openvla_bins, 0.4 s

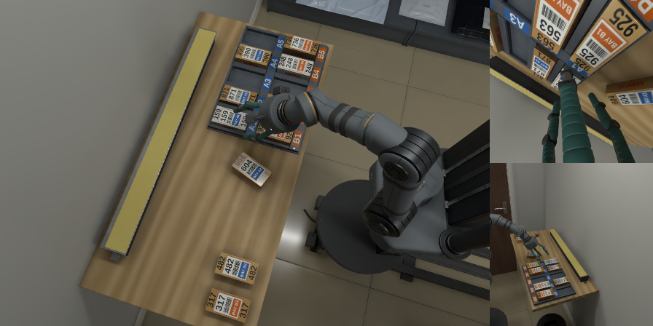R 11 -127 1115, -49 0 87, 71 59 39, 80. Camera 1028, 0 -34 -94

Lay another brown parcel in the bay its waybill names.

127 195 106 128 134 142 159
